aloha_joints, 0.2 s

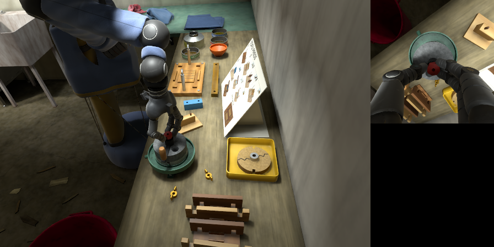R joints 23 135 -49 91 -71 40 33, 261 -961 165, 0 0 -100, 80 60 0, 18, tips 0 -21 175, 15 17 176, -15 22 177. Torso joints 443. Base. Camera 257 -1622 796, 8 74 -67, 98 -19 -9
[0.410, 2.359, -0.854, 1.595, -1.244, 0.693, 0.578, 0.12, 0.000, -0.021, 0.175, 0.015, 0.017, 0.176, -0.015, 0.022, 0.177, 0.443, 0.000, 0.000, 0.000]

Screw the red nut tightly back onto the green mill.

[0.406, 2.357, -0.852, 1.591, -1.243, 0.694, 0.578, 0.02, 0.000, -0.008, 0.170, 0.015, 0.009, 0.174, -0.015, 0.010, 0.173, 0.443, 0.000, 0.000, 0.000]
